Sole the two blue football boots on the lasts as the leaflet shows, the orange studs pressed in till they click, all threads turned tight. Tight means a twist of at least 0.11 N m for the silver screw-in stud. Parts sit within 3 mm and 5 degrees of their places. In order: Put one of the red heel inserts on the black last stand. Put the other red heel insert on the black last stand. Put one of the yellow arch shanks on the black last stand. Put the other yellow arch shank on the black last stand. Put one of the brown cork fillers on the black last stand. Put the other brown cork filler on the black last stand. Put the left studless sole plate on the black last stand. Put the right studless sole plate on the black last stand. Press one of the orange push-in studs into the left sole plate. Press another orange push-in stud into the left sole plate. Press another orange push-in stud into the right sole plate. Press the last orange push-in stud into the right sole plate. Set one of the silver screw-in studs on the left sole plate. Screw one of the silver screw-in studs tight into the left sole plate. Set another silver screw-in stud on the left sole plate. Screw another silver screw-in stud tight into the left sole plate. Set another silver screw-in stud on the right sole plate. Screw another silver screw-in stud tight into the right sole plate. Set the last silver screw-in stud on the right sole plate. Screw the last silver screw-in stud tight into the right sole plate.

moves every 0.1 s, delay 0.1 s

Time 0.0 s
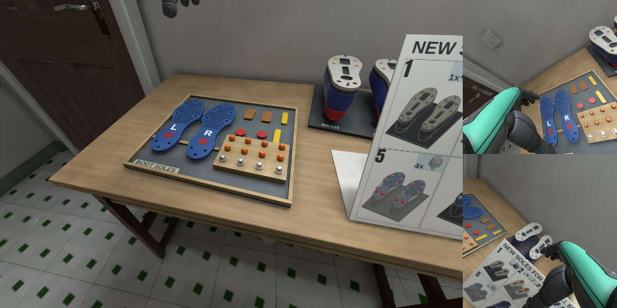C545 R585493299500600500505500600096t515488623i521606624m504606625r487607622l472604602e611491209 L480506324501600500495500400096t515512623i521394624m504394625r487393622l472396602e409496268 E503523

hold
R500497499 L500497499
R500491498e499492497 L500491498e502501504
R499484497501500500500e499483494 L500484497501500500500e504498505
R499479496e499475491 L500478497e504491503
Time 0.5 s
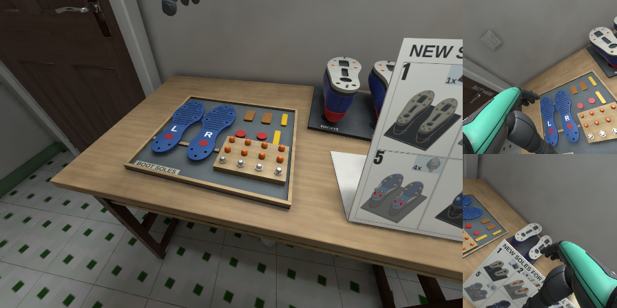C545 R585492299500600500505500600096t515488623i521606624m504606625r487607622l472604602e611492210 L481505325501600501495501400096t515512623i521394624m504394625r487393622l472396602e409498270 E503523

R500476496e498471492 L500475497501500500500e505487501
R500472498e496468493 L500472498e507485500
R500474500e496469494 L500475500e507484499
R500478501e497471494 L500478501e505483497
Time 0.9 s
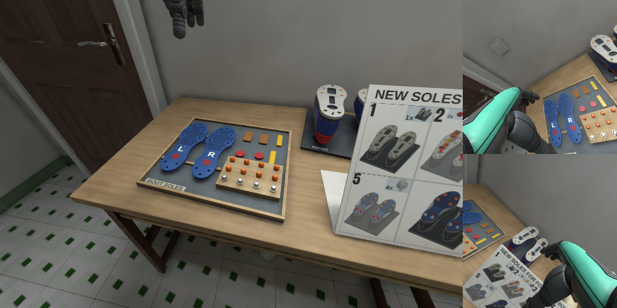C541 R585495305500600501505499600096t515488623i521606624m504606625r487607622l472604602e610493213 L481508331501600502495502400096t515512623i521394624m504394625r487393622l472396602e412507278 E503523

R500480501501500500500e498473494 L500480500e504483496
R500481500e499475494 L500481499e503483496
R500480499e498474495 L500480499e503483496
R500479500500500500500e497473496 L500479500e504483496
